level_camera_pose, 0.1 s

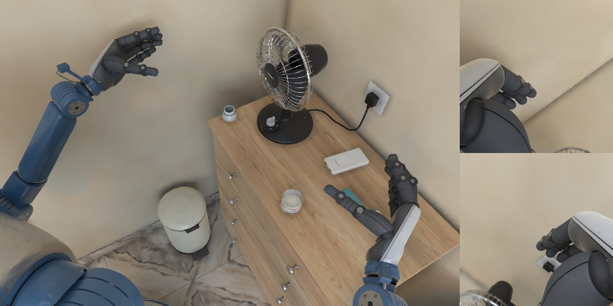R 283 651 408, -39 -3 92, 92 -12 38, 136, tips 21 -15 175, 30 148 177, 6 149 178, -18 150 173, -40 147 146. L -244 601 824, 99 -8 6, 7 11 -99, 136, tips 21 15 175, 30 -148 177, 6 -149 178, -18 -150 173, -40 -147 146. Camera 950, -3 80 60, 100 3 0
R571663352461497592592488538136t500500500i500500500m500500500r500500500l500500500 L439650456599492506507511401136t500500500i500500500m500500500r500500500l500500500

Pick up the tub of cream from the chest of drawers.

hold
